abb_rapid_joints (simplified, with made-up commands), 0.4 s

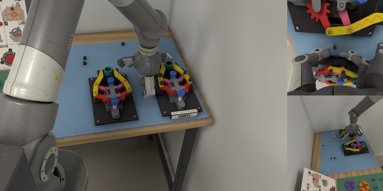R joints 7 40 -17 102 7 46 -68, 587 -188 838, 2 1 -100, 93 36 2, 23, tips 0 -25 158, 30 124 157, 0 22 160, -30 124 158. Torso joints 735. Base. Camera -263 -258 1658, 70 6 -71, 14 -99 5
MoveAbsJ [7.2,40.5,-16.7,101.6,6.6,46.0,-67.7], v10, fine, tool0;
g_MoveTo 23.2;
Set_thumb [0.0,-24.8,158.0];
Set_index [30.3,124.0,157.4];
Set_middle [0.0,21.8,160.1];
Set_ring [-30.3,123.9,157.8];
Set_torso [734.6];
Set_base [0.0,0.0,0.0];

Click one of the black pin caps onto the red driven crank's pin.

MoveAbsJ [7.2,41.2,-16.5,101.4,6.9,45.3,-67.4], v10, fine, tool0;
Set_thumb [0.0,-24.4,158.3];
Set_index [30.3,124.2,157.2];
Set_middle [0.0,21.4,160.3];
Set_ring [-30.3,124.9,156.9];
